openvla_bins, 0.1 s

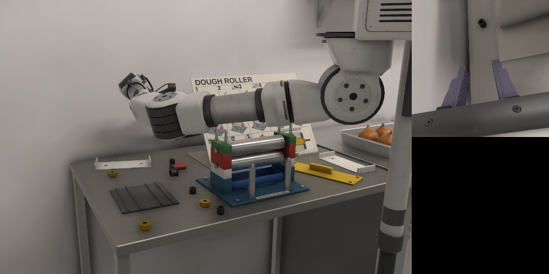R -107 -36 1325, 49 51 71, 53 48 -70, 34. Base. Camera 400, 0 -97 -25

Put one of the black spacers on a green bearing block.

142 132 142 122 124 108 79 128 128 128
